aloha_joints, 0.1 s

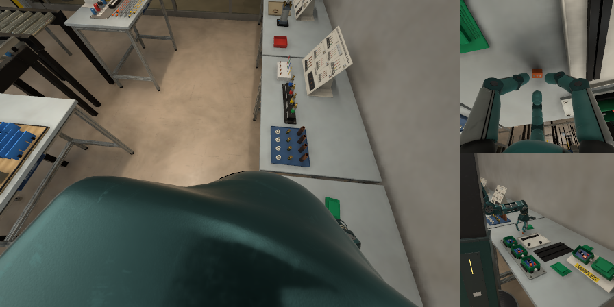R joints 71 11 83 29 -72 139, 258 -339 40, 0 18 -98, -86 50 9, 32, tips 0 -25 153, 21 12 153, -21 12 153. Torso joints 836. Base. Camera 85 26 859, 39 19 -90, 43 -90 0
[1.239, 0.193, 1.444, 0.501, -1.263, 2.432, 0.22, 0.000, -0.025, 0.153, 0.021, 0.012, 0.153, -0.021, 0.012, 0.153, 0.836, 0.000, 0.000, 0.000]

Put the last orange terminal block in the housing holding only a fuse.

[1.239, 0.195, 1.395, 0.508, -1.218, 2.411, 0.21, 0.000, -0.025, 0.153, 0.020, 0.011, 0.153, -0.021, 0.012, 0.153, 0.836, 0.000, 0.000, 0.000]
